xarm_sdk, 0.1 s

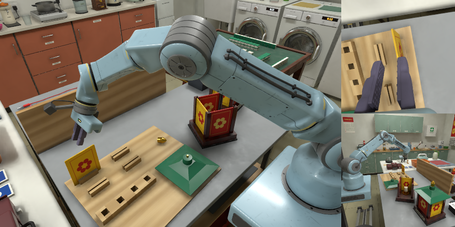R 614 417 194, 0 50 -87, 100 6 3, 20. Base. Camera 32 543 665, 60 -53 -60, -67 -74 -2
arm.set_servo_cartesian([613.8, 416.7, 193.7, 177.8, -30.0, 94.6])
arm.set_gripper_position(236)
base.move(0.0, 0.0, 0.0)

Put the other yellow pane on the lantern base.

arm.set_servo_cartesian([616.6, 430.5, 171.7, 177.6, -29.9, 95.3])
base.move(0.0, -0.1, 0.0)
